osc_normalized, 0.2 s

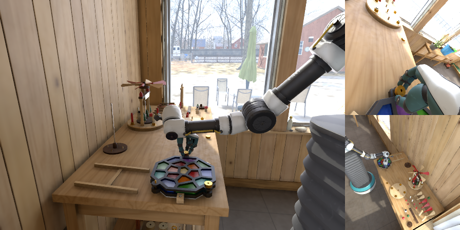R 400 -493 51, -1 1 -100, -76 -65 0, 19, tips 16 31 124, 24 65 125, 6 64 124, -10 43 56, -22 42 51. Base. Camera 578 369 489, -13 -95 -29, -99 14 0

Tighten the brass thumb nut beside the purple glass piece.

[0.000, 0.001, -0.002, 0.000, 0.000, 0.073, 0.88, -0.022, -0.132, 0.045, 0.013, 0.070, 0.017, 0.000, 0.069, 0.023, 0.000, 0.000, 0.000, 0.000, 0.000, 0.000, 0.000, 0.000, 0.000]
